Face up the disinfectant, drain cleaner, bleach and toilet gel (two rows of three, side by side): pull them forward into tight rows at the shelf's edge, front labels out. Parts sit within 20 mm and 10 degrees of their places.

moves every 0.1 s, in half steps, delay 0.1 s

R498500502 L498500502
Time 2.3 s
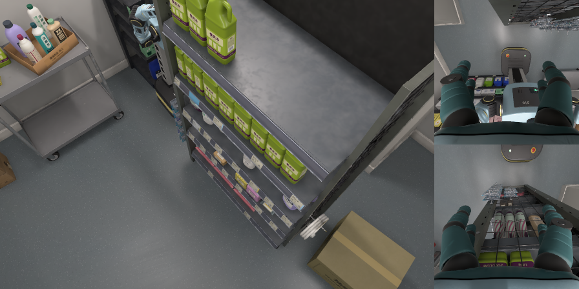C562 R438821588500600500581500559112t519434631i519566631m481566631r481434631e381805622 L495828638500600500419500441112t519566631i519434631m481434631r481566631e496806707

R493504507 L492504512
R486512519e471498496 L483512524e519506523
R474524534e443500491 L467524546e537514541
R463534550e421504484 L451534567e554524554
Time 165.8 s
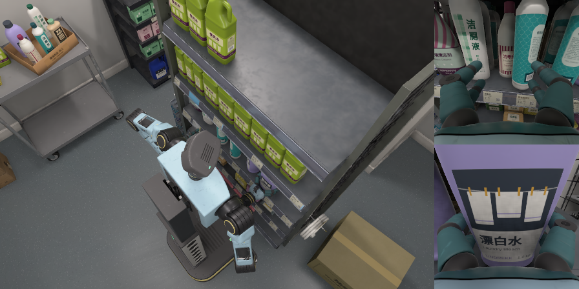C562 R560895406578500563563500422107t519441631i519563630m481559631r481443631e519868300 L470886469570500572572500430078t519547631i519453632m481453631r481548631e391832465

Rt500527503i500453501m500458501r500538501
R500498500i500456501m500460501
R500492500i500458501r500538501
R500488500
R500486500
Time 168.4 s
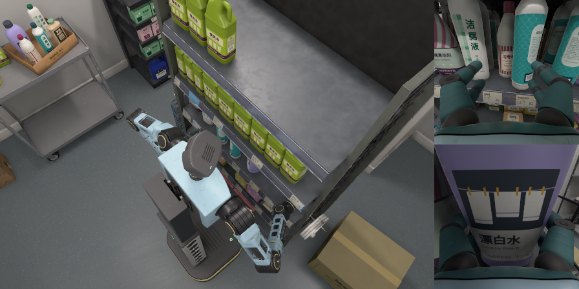C562 R613894397578499563563501422102t518441631i519560631m481557632r481444632e542860298 L470886469570500572572500430078t519547631i519453632m481453631r481548631e391832465

R524500517
R510510510t500520503i500468503m500470502r500530502
R501510504t500507502i500489503m500490502r500510502
Rt500499500i500501500m500501500r500499500
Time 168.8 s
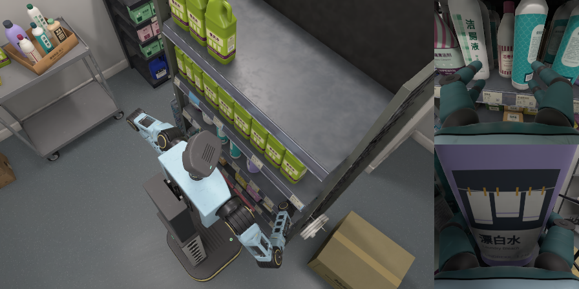C562 R618895400578499563563501422103t518441631i519560631m481557632r481443632e544861303 L470886469570500572572500430078t519547631i519453632m481453631r481548631e391832465

Rt500497500i500503500m500503500r500497500
Rt500496500i500504500m500504500r500495500
Rt500494499i500505499m500507499r500492499
Rt501494499i500505499m500507499r500492498
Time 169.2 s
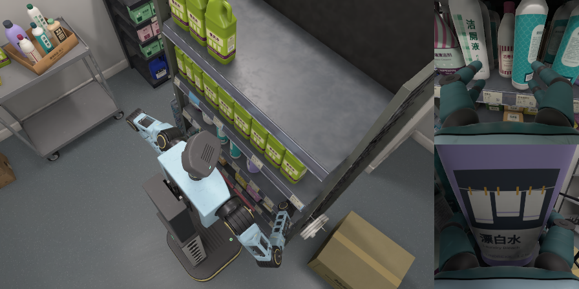C562 R618895400578499563563500422112t518436631i519565631m481562631r481439632e544861304 L470886469570500572572500430078t519547631i519453632m481453631r481548631e391832465

Rt501497500r500496499
Ri500501500m500502500
Ri500499500
Rt500501500i500498501m500499500
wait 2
R487500488 L512498481500502500500
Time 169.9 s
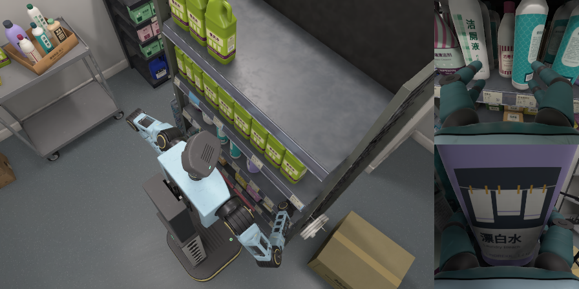C562 R618895400578500563563500422112t519433631i519568630m481567630r481433631e544861304 L470886469570500572572500430078t519547631i519453632m481453631r481548631e391832465

R475500479i500499500 L529500461500504500500t500501500
R455498462 L550502437500508500500
R441498451 L565504417500510500500t500502500i500498500m500498500r500501500
R425498442500498500500 L576508405500512498500
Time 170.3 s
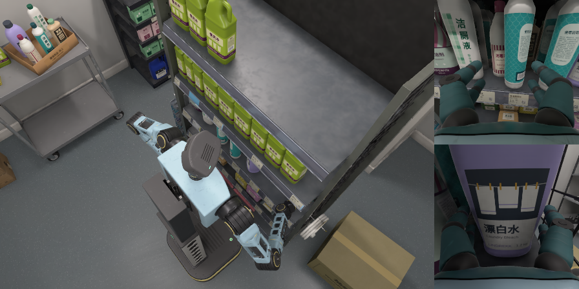C562 R613895397578500563563500422112t519433631i519567630m481567630r481433631e543861301 L475886463571500570570500429079t519548631i519453632m481453631r481548631e391836462

R412498439 L581512399500512498500
R399494437e476464432 L578510404500512500500r500501500
R391490439 L570506414500512500500
R389480435 L557502431500512500500
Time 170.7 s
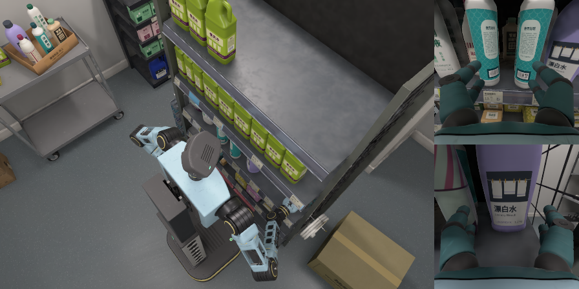C562 R599895387577501563563500423112t519433631i519567630m481567630r481433631e538856290 L487888447575500567567500425082t519549631i519451632m481451631r481548631e393849451

R392470430 L544500446
R397460425 L528500466
R402454422
R407460417
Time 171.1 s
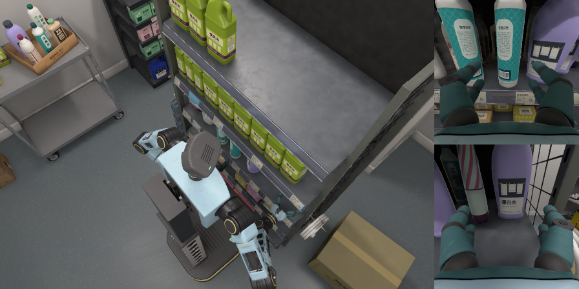C562 R582890376577501563563500423112t519433631i519567630m481567630r481433631e535848279 L494888439577500564564500423082t519549631i519451632m481451631r481549631e396856445

R411468416502502498500
R420480420
R430488429
R445494442
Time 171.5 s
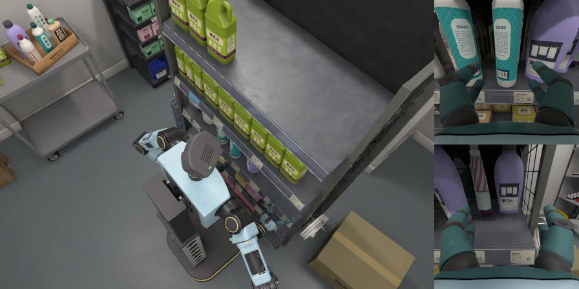C562 R568886362578501563563500422112t519433631i519567630m481567630r481433631e536836272 L495888439577500563563500423082t519549631i519451632m481451631r481549631e396856444

R458498456
R474500473
hold
R495500495
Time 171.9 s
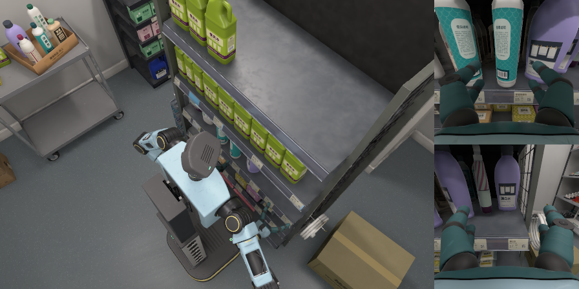C562 R562885355578500563563500422112t519433631i519567630m481567630r481433631e536831270 L495888438577500563563500423082t519549631i519451632m481451631r481549631e396856445

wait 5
R498500502
hold
hold
hold
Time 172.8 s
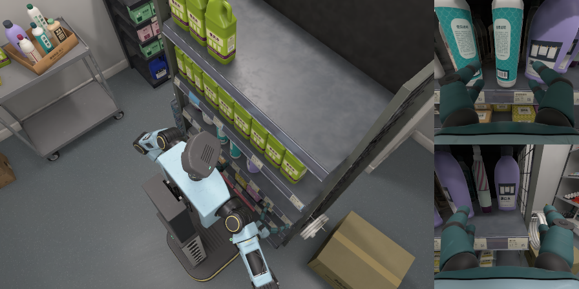C562 R562885355578500563563500422112t519433631i519567630m481567630r481433631e536831270 L495888439577500563563500423082t519549631i519451632m481451631r481549631e396856445

L517500515
L539500533
L564498552e531514520
L578498563
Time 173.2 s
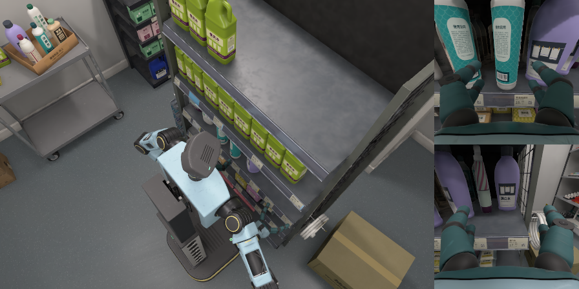C562 R561885355578500563563500422112t519433631i519567630m481567630r481433631e536831270 L498888441577500563563500423082t519549631i519451632m481451631r481549631e397857445

L579498565
L572498561
L557498549
L545498538
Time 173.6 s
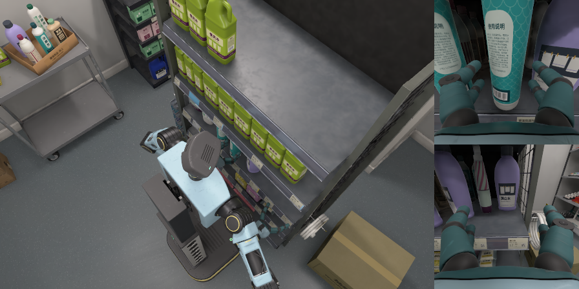C562 R562885355578500563563500422112t519433631i519567630m481567630r481433631e535831270 L510888451577499564564500423082t519549631i519451632m481451631r481549631e404860448

L527500523
hold
hold
Lt500494500i500504500m500505500r500494500
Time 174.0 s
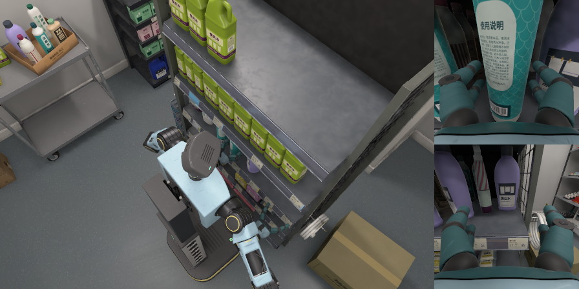C562 R562885355578500563563500422112t519433631i519567630m481567630r481433631e535831270 L515888455577500563563500423082t519549631i519451632m481451631r481549631e407861448

Lt500488500i500510500m500511500r500488500
Li500510500m500511500
Lt500489500i500511500m500511500r500488500
Lt500495500i500511500m500511500r500490500
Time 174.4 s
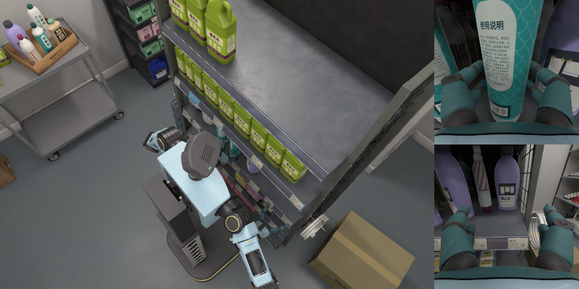C562 R562885355578500563563500422112t519433631i519567630m481567630r481433631e535831270 L515888455577500563563500423063t519539631i519459632m481460631r481539631e407861449

Lt500501500i500509500m500505500r500501500
L498498502t500492499i500511498m500513498r500488498
Lt500481496i500525494m500526493r500473493
Lt500473493i500535489m500536488r500461487
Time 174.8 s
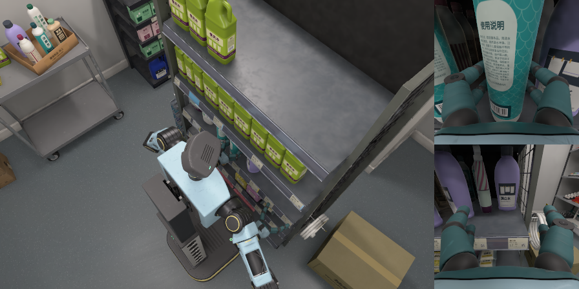C562 R562885355578500563563500422112t519433631i519567630m481567630r481433631e535831270 L515888455577500563563500423057t519537631i519464632m481464631r481537631e407861449

L498494500r500462488
L498490500m500536488
L498488500i500535489r500464489
hold
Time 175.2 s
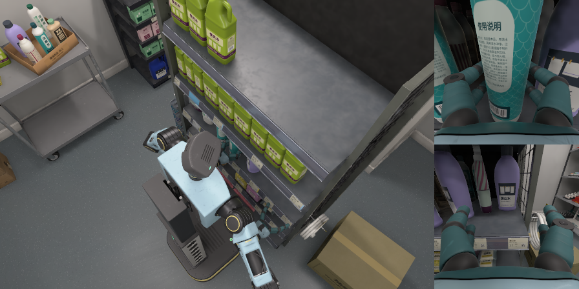C562 R562885355578500563563500422112t519433631i519567630m481567630r481433631e535831270 L515887455577500563563500423054t519534630i519464631m481464631r481534631e407861449

hold
hold
hold
L490498490500502500500
L481498477
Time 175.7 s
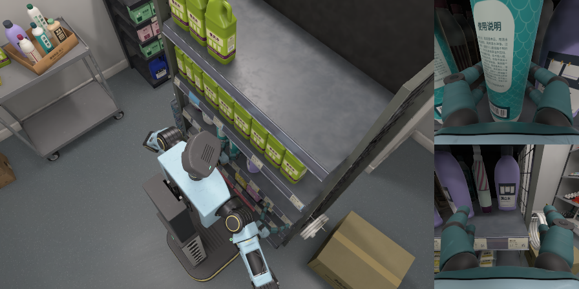C562 R562885355578500563563500422112t519433631i519567630m481567630r481433631e535831270 L515887455577500563563500423054t519534630i519464631m481464631r481534631e407861449

L468498462500504500500
L457494450500504500500
L446496436500506500500
L440496429500506500500e471486490
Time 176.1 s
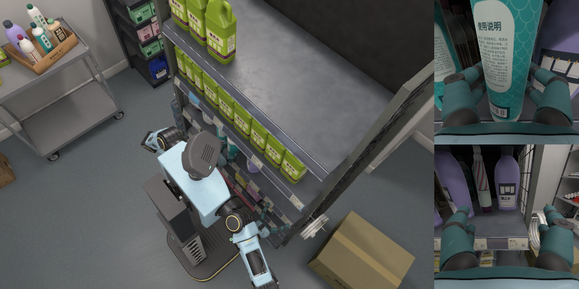C562 R562885355578500563563500422112t519433631i519567630m481567630r481433631e535831270 L511887450579500562562500421054t519534630i519464631m481464631r481534631e404860448

L442496428
L448498435500504500500
L457498448500504500500
L467498460
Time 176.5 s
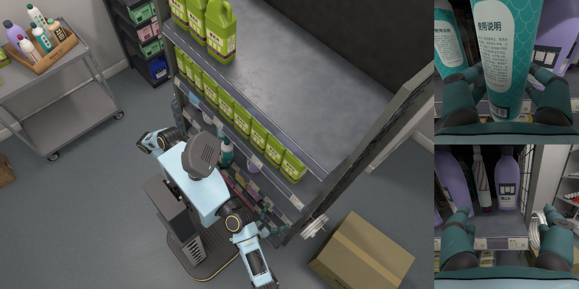C562 R562885355578500563563500422112t519433631i519567630m481567630r481433631e536831270 L502886439580500560560500420054t519534630i519464631m481464631r481534631e399858446

L478498474
hold
hold
L498498498
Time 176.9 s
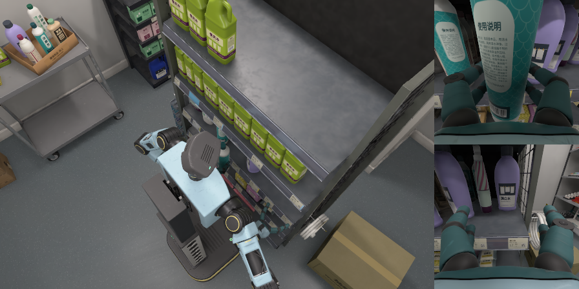C562 R562885355578500563563500422112t519433631i519567630m481567630r481433631e536831270 L498886434581500558558500419054t519534630i519464631m481464631r481534631e397857444

hold
hold
B500497500
B500490500
B500479500
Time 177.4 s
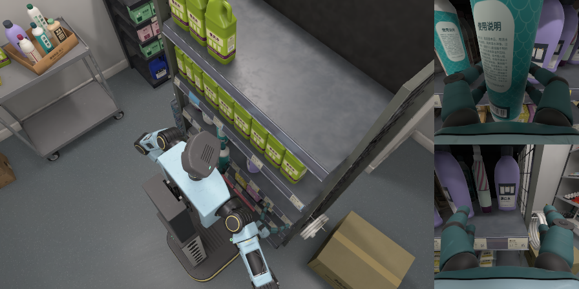C562 R562885355578500563563500422112t519433631i519567630m481567630r481433631e536831269 L498887434581500558558500419054t519534630i519464631m481464631r481534631e398857444

B500468501
B500458501
B500449501
B500443500
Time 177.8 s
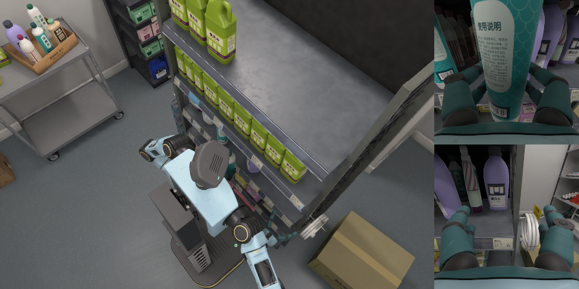C562 R571885343578500563563500422112t519433631i519567630m481567630r481433631e544831260 L507887422581500559559500419054t519534630i519464631m481464631r481534631e405857434

B500440501
B500438501
B500438501
B500441501
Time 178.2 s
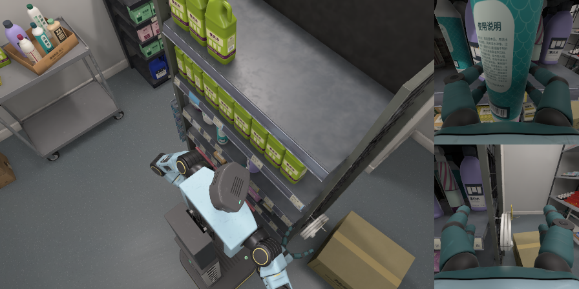C562 R588885323578500563563500422112t519433631i519567630m481567630r481433631e560831240 L523887401581500559559500419054t519534630i519464631m481464631r481534631e421857414

B500446501
B500453500
B500461500
B500471501
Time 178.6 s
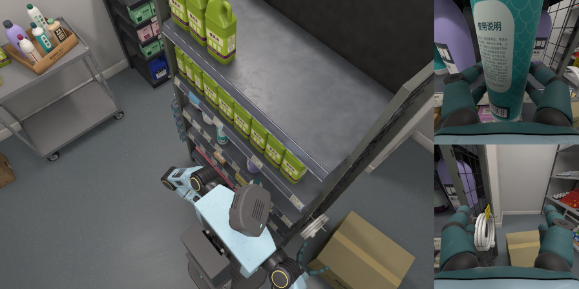C562 R602885306577500563563501423112t519433631i519567630m481567630r481433631e575831222 L538886384581500559559500419054t519534630i519464631m481464631r481534631e435857396

B500482501
hold
hold
L499498504 B500500500
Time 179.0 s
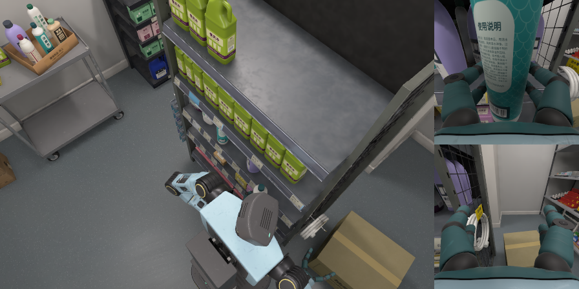C562 R606885301577500563563500423112t519433631i519567630m481567630r481433631e580831215 L541886379581500559559500419054t519534630i519464631m481464631r481534631e441857389

L514498509
L536496517
L558498533
L573498548
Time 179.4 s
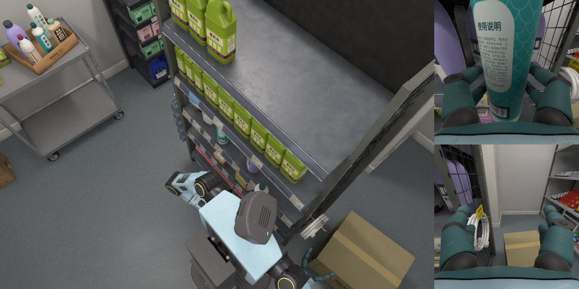C562 R606885301577500563563500423112t519433631i519567630m481567630r481433631e580831215 L544887381581500559559500419054t519534630i519464631m481464631r481534631e441857389

L579498555
L581498555t500477495i500535488r500465489
L573496546498502500500
L561496540
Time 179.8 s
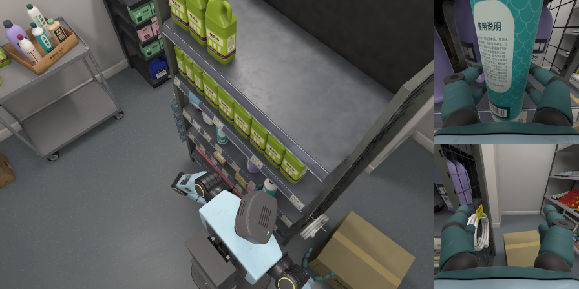C562 R606885301577500563563500423112t519433631i519567630m481567630r481433631e580831215 L557887389580500559559500420054t519534630i519464631m481464631r481534631e448861389

L547496531
L536498525
L522502516
L510510508t500483497i500527493m500528492r500473493e514504507
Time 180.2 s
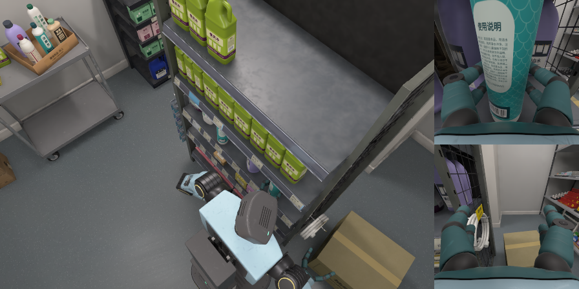C562 R606885301577500563563500423112t519433631i519567630m481567630r481433631e580831215 L565887394581501559559500419054t519534630i519464631m481464631r481534631e453864390

Lt500494500i500510499m500510499r500491499
Lt500501500i500499500m500499500r500501500
Lt500503500i500497500m500497500r500503500
L498502500500500500500t500505500i500495500m500496500r500505500
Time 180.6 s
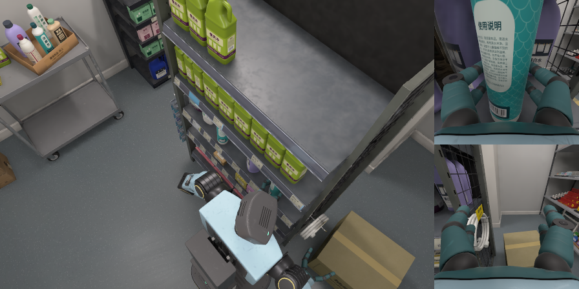C562 R606885301577500563563500423112t519433631i519567630m481567630r481433631e580831215 L566888395581501559559500419058t519536631i519462631m481462631r481536631e454865391

Lt500513500i500488500m500488500r500513500
Lm500489500
Lt500507500i500493500m500493500r500508500
Li500498500
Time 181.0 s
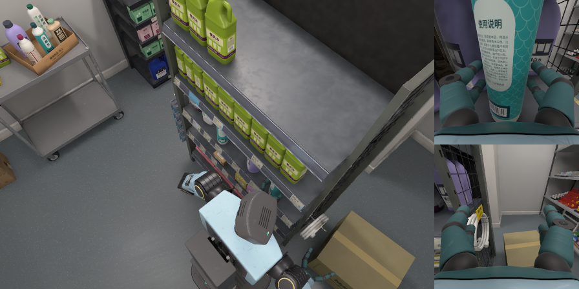C562 R606885301577500563563500423112t519433631i519567630m481567630r481433631e580831215 L566888395581500559559500419079t518548631i519452631m481452631r481547631e454865391

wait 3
L484498493500504500500
L465498487500506500500
L438500484500512500500
L414500487500518500500t500503501i500497500m500497500r500503501
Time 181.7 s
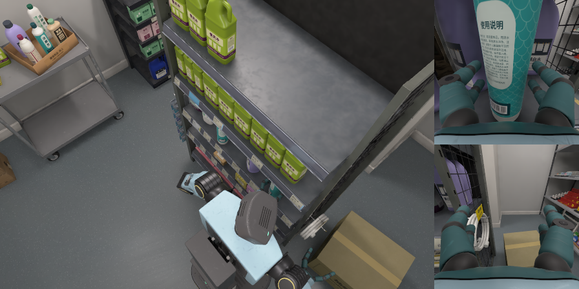C562 R606885301577500563563500423112t519433631i519567630m481567630r481433631e580831215 L564888394582501557557500418081t518548631i519452631m481452631r481548631e453864392

L394500512500524498500
L383500538500528498500t500505500i500495500m500495500r500505500
L383500567500530498500t500508500i500492500m500491500r500508500
L387498587502530500500t500506500m500493500
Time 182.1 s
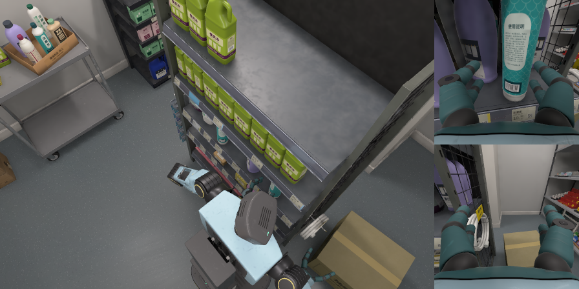C562 R606885301577500563563500423112t519433631i519567630m481567630r481433631e580831215 L549888394588501547547499412086t518552631i519449631m481449631r481551631e442851401

L396498601502532500500t500511500i500488500m500487500r500513500
L404498610502532500500t500505500i500493500m500494500r500506500
L412498616500532498500t500511497i500489497m500489497r500511497
L418498619500532498500i500492497
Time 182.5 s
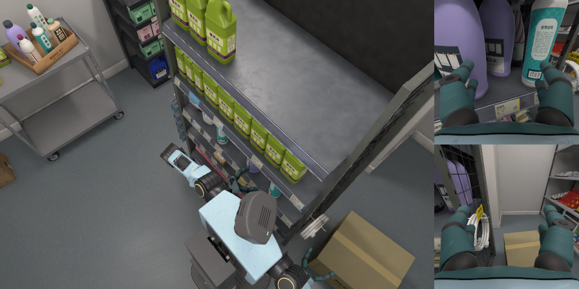C562 R605885301577500563563500423112t519433631i519567630m481567630r481433631e580831215 L532888408595501531531500405109t518563631i519438632m481437632r481563631e438829415

L429498613500530500500t500506498
L439498602500526500500
L454498583500520500500
L466498564502514500500m500499500r500501500
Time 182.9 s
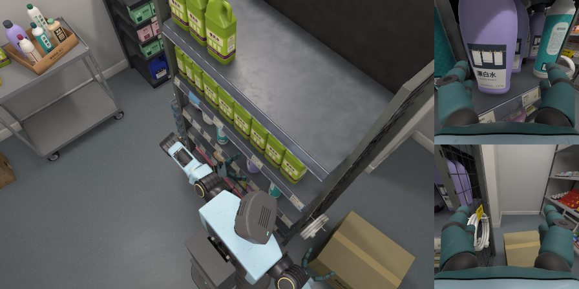C562 R605885301577500563563500423112t519433631i519567630m481567630r481433631e580831215 L520888426599500514514499401112t518570629i519430629m481431629r481569629e440816420

L479500539502508500500
hold
L495500507
hold
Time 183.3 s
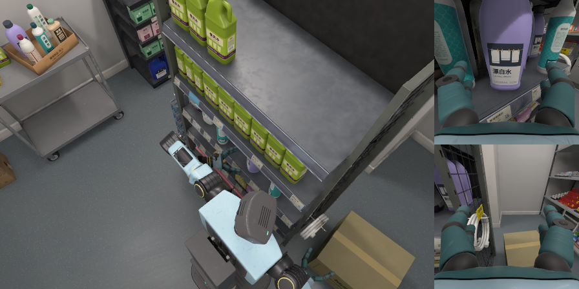C562 R605885301577500563563500423112t519433631i519567630m481567630r481433631e580831215 L516888434600500507507500400112t518570629i519430629m481430629r481570629e440815421

hold
hold
L518500500
L537502503
L560514506
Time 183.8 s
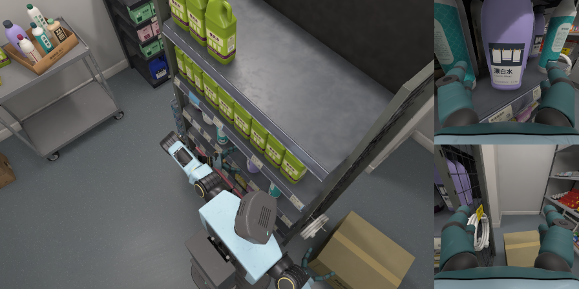C562 R605885301577500563563500423112t519433631i519567630m481567630r481433631e580831215 L516888434600500507507500400112t518570629i519430629m481430629r481570629e440815421

L575528509
L581538508
L581538508
L575528507
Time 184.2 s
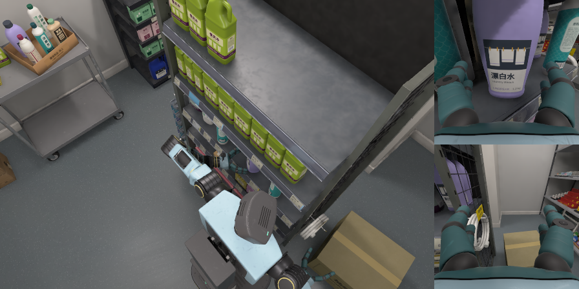C562 R605885301577500563563500423112t519433631i519567630m481567630r481433631e580831215 L527892435600499507507500400112t518570629i519430629m481430629r481570629e441824419

L567516507
L556506505
L544500503
L527498501
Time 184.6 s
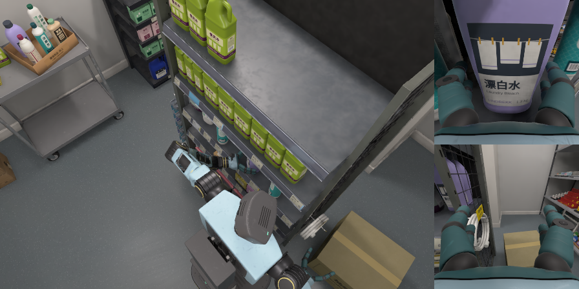C562 R606885301577500563563500423112t519433631i519567630m481567630r481433631e580831215 L538895436600499507507500400112t518570629i519430629m481430629r481570629e443832417

hold
hold
Lt500494502i500505502m500506502r500494502
L500500500t500488502i500511502m500512502r500488502
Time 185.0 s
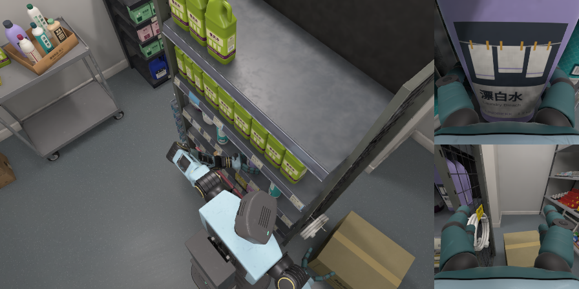C562 R606885301577500563563500423112t519433631i519567630m481567630r481433631e580831215 L542895437600500507507500400112t518570629i519430629m481430629r481570629e444834417

Lt500493501m500511502r500489502
Lt500504499i500513501m500513501r500486501
Lt500493503i500508503m500507503r500493503
Lt500480505i500521505m500520504r500479505
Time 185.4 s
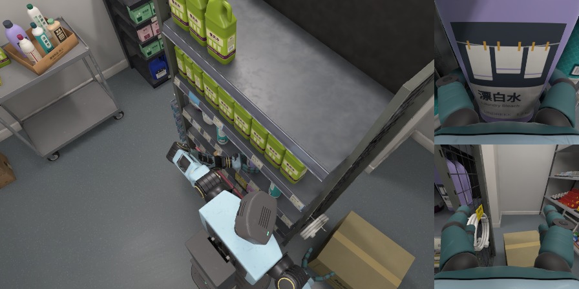C562 R606885301577500563563500423112t519433631i519567630m481567630r481433631e580831215 L542895436600500507507500400109t518565630i519439630m481441631r481560631e444834417

Lt500468504i500534503m500533502r500464503
Lt500469503i500541502m500539501r500458501
L500498502i500542501
L500492502m500539500
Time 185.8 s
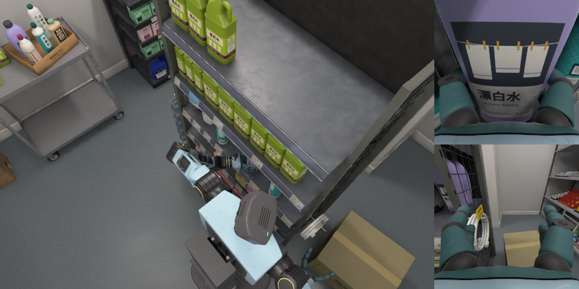C562 R605885301577500563563500423112t519433631i519567630m481567630r481433631e580831215 L541895436600500507507500400103t518560631i519440631m481443632r481557632e444834417

L500488502
L500486502
hold
hold
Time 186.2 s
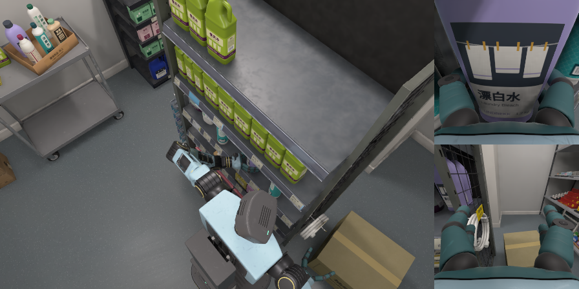C562 R606885302577500563563500423112t519433631i519567630m481567630r481433631e580831215 L542895437600500508508500400103t518560631i519440631m481443632r481557632e444833418

hold
hold
hold
L500494480500498500500
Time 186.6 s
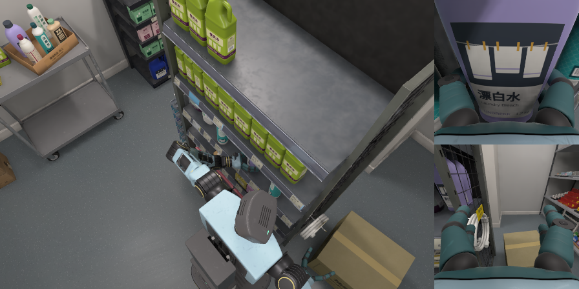C562 R606885301577500563563500423112t519433631i519567630m481567630r481433631e580831215 L542894437600500507507500400103t518560631i519440631m481443632r481557632e444833418

L502494459500494500500
L503494428500490500500
L504494403500486500500
L508490380500482500500e483514479
